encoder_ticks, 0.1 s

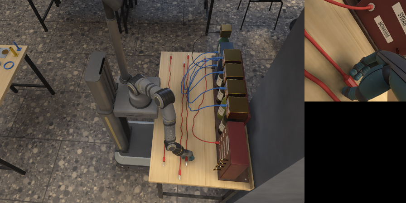R joints 43 55 -13 108 -66 -36 21, 370 -311 13, 0 -15 -99, 100 0 0, 24, tips 13 21 104, 18 57 105, 3 58 105. Torso joints 576. Base. Camera 270 -793 1476, -9 52 -85, 100 8 -5
2535,2674,1895,3277,1296,1639,2287,24,13,21,104,18,57,105,3,58,105,576,0,0,2048

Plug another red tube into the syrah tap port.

2535,2679,1895,3275,1298,1640,2285,17,13,26,104,18,54,106,3,53,105,576,0,0,2048
